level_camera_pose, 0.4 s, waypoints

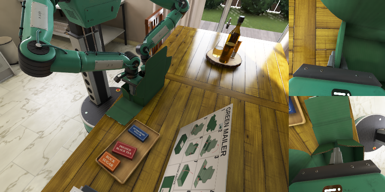R -59 616 650, 1 100 0, -81 1 59, 0. L 69 664 831, 35 90 -26, -58 -1 -82, 12. Base. Camera 688, 1 70 71, 100 -1 0
R485654412501600500419501559000 L517666458535590474442499418012 B500500500

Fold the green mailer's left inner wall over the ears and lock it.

R485655412500600500419500559000 L517665457538589473442499418019
